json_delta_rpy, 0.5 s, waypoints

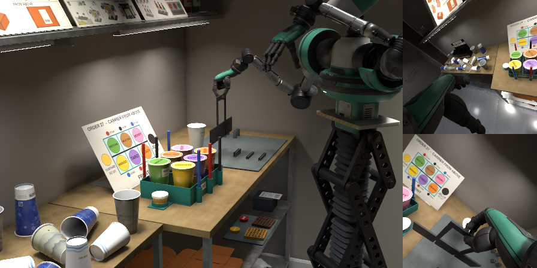R 338 -500 303, 7 -2 -100, 77 -64 6, 0, tips 15 38 124, 24 54 125, 7 53 125, -10 41 58, -21 41 52. L 413 178 530, 0 0 -100, -100 0 0, 96, tips 15 12 123, 21 -106 124, 4 -106 125, -13 -107 122, -28 -104 102. Base. Camera 1235 1631 754, -34 -90 -26, -94 35 -1

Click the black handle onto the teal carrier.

{"right": {"position": {"x": 121.9, "y": 58.1, "z": 37.4}, "rotation": {"roll": 0.7, "pitch": -4.1, "yaw": -0.6}, "thumb": {"thumb_x": 1.1, "thumb_y": 15.9, "thumb_z": -6.0}, "index": {"index_x": -2.0, "index_y": -8.6, "index_z": -3.8}, "middle": {"middle_x": -1.4, "middle_y": -7.7, "middle_z": -3.8}, "ring": {"ring_x": -0.6, "ring_y": 0.7, "ring_z": -0.8}, "little": {"little_x": 0.0, "little_y": 0.9, "little_z": -1.4}}, "left": {"position": {"x": -0.3, "y": 0.7, "z": 0.1}, "rotation": {"roll": -0.1, "pitch": 0.0, "yaw": 0.0}}, "base": {"forward": -0.1, "left": -0.1, "turn_left": 0.0}}
